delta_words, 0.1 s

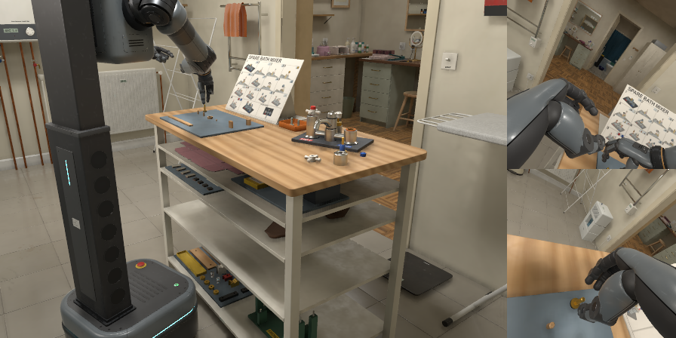R -240 371 2044, 0 100 -1, 8 1 100, 33, tips 17 22 124, 26 71 125, 6 72 125, -13 40 67. L -421 179 2137, 82 38 -42, -46 0 -89, 19, tips 17 -22 124, 26 -71 125, 6 -44 75, -13 -40 67. Base. Camera 1288, 0 34 94, 100 1 0

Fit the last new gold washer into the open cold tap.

R left 2 down 16 near 5 tipaway 0 close 10t500506500i499493500m500494500r500500500 L near 1 close 1t500501500i500499500m500500500r500500500 B500500500
